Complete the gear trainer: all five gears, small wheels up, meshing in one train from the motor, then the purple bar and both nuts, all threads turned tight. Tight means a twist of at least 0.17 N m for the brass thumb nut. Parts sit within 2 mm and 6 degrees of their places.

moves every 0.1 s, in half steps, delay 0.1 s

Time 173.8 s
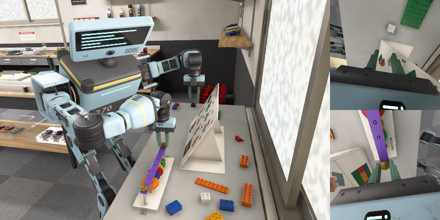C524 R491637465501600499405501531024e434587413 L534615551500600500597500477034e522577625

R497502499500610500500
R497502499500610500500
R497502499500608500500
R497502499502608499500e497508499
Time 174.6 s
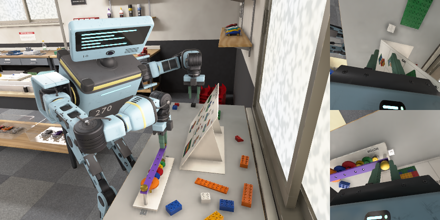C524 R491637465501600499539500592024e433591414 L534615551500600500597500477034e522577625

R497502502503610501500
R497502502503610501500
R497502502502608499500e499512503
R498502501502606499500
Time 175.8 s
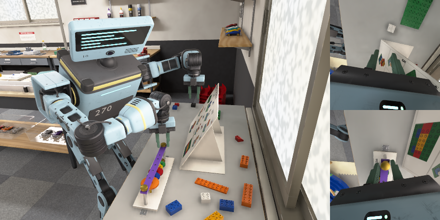C524 R491637465501600500598499519031e433594415 L534615551500600500597500477034e522577625

R501498502500390500500
R500500500500390500500
R500502500498390501500e501486497
R500500500498392501500
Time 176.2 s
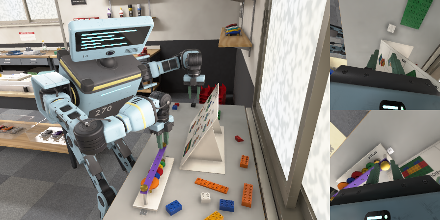C524 R491637465501600499552500585031e433591414 L534615551500600500597500477034e522577625

R500498500500392500500
R500500500500390500500
R500500500498392501500e502486499
R500500500498392501500
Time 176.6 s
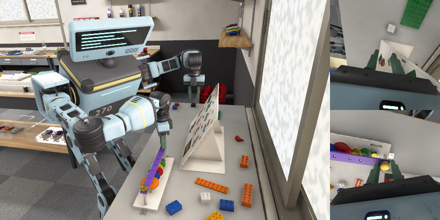C524 R491637465501600500472501596031e433589413 L534615551500600500597500477034e522577625

R500500500498390501500
R500500500498390501500
R500500500500392500500e499490498
R500500500500392500500
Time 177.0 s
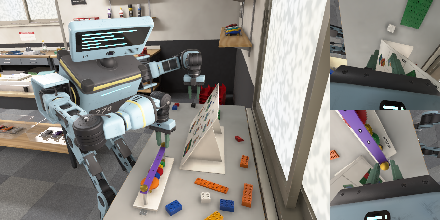C524 R491637465500600499410501544031e434587413 L534615551500600500597500477034e522577625

R500500500500390500500
R500500500498390501500e499490498
R500500500498392501500
R500500500500394500500
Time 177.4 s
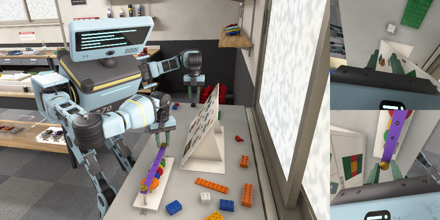C524 R491637465500600500407500464031e433585413 L534615551500600500597500477034e522577625

R500500500500406500500
R500500500500430500482
R500500500500488500500e503490501
R500500500500546500500
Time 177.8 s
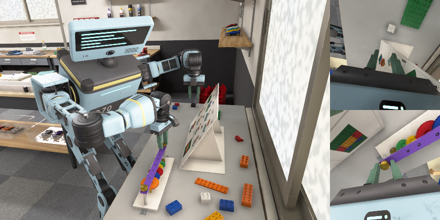C524 R491637465500600500451500413025e433585413 L534615551500600500597500477034e522577625

R500500500500584500500
R500500500500602500500
R500500500500608500500
R500500500502610499500
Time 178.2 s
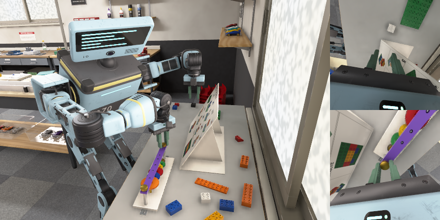C524 R491637465500600500413500451024e434585413 L534615551500600500597500477034e522577625

R499500498502610499500e496506498
R499500498500608500500
R499500498500608500500
R497500499500610500500e500506500
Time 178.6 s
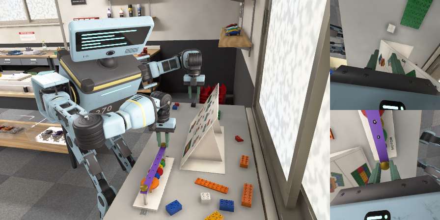C524 R491637465500600500405500531024e434586413 L534615551500600500597500477034e522577625

R497500499500610500500
R497500499500608500500
R497500499500608500500
R497500499500610500500e497506499
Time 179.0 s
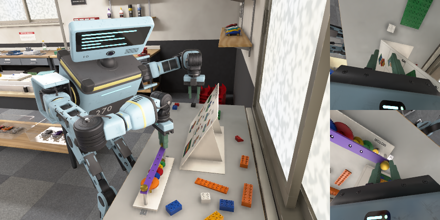C524 R491637465500600499458501591024e434588414 L534615551500600500597500477034e522577625

R496500500502610499500
R496500500502610499500
R496500500502608499500e497512499
R497500502503608501500
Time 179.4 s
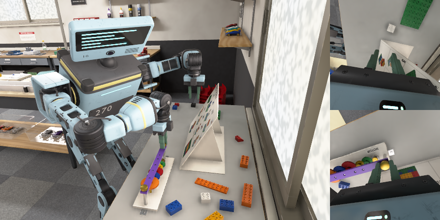C524 R491637465501600499540500592024e433591414 L534615551500600500597500477034e522577625

R497500502503608501500
R497502502502608499500e498510501
R497502502502610499500
R497502502502608499500
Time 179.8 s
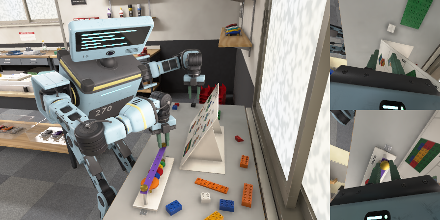C524 R491637465501600499594500533024e433593414 L534615551500600500597500477034e522577625

R497502502502594499500
R499502503502574499500e498510501
R499500503502542499500
R499500503500514500500
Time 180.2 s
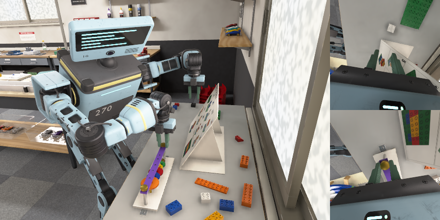C524 R491637465501600499593499464024e433596415 L534615551500600500597500477034e522577625

hold
hold
R499500503500468500510
R499500503500434500507
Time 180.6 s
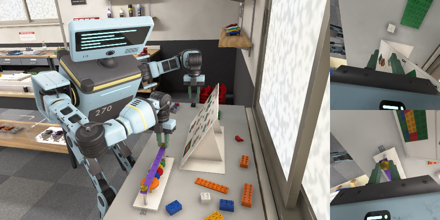C524 R491637465500600499591499458024e433596415 L534615551500600500597500477034e522577625

R498500501500410500500
R500500500500398500500e498484494
R500500500498392501500
R500500500498392501500
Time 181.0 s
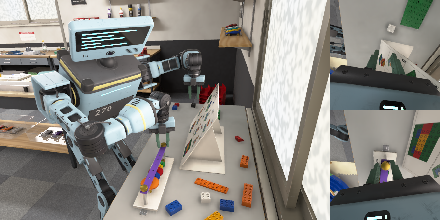C524 R491637465501600500598499519031e433594415 L534615551500600500597500477034e522577625

R500500500500392500500e501486497
R500500500500390500500
R500500500498390501500
R500500500498392501500
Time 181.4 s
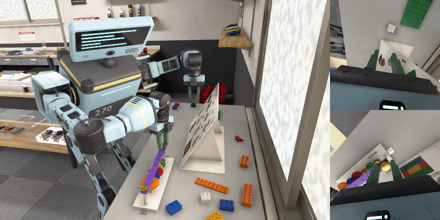C524 R491637465501600499552500585031e433591414 L534615551500600500597500477034e522577625

R500500500498392501500e501484497
R500500500498390501500
R500500500500390500500
R500500500501392502500
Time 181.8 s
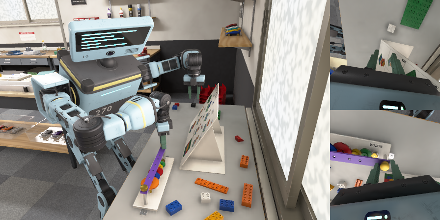C524 R491637465501600499472501596031e433588414 L534615551500600500597500477034e522577625

R500500500498392501500e499490498
R502500499498390501500
R500500500498390501500
R500500500500392500500e498492497
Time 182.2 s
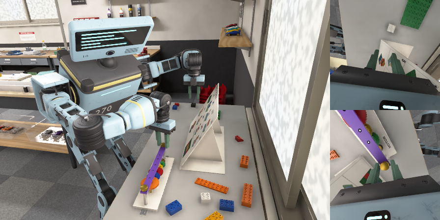C524 R491637465500600499410501545031e433587413 L534615551500600500597500477034e522577625

R500500500500392500500
R500500500500390500500
R500500500498390501500e499492498
R500500500497394499500
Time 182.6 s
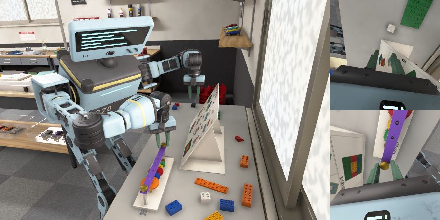C524 R491637465500600500407500464031e433586413 L534615551500600500597500477034e522577625

R500500500500406500500
R500500500500430500482
R502500499500488500500e499494498
R500500500500546500500
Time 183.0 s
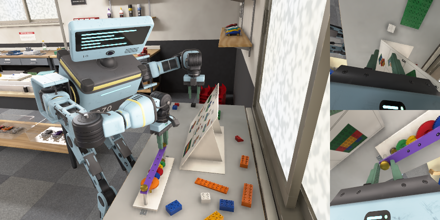C524 R491637465500600499451500413029e433585413 L534615551500600500597500477034e522577625

R500500500500584500500
R500500500502602499500
R500500500502610499500e500502500
R499500498500610500500
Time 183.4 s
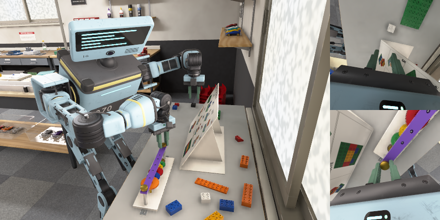C524 R491637465500600499413500450024e434585413 L534615551500600500597500477034e522577625

R499500498500608500500
R499500498502604499500
R499500498502580499500
R497500499500552500500
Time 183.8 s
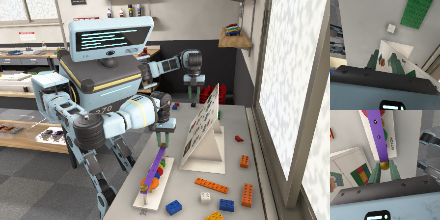C524 R491637465500600500404500529024e434586413 L534615551500600500597500477034e522577625

R497500499500538500500
R497500499500536500500e500496500
R497500499500536500500
R497500499500542500500
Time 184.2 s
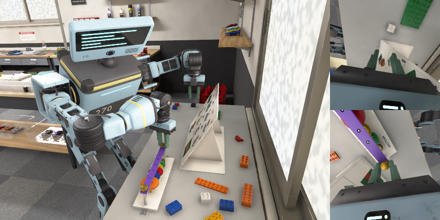C524 R491637465501600500420501560024e433587413 L534615551500600500597500477034e522577625

R497500499500566500500
R497500499500594500500
R497500499500606500500e500506500
R497500499500608500500
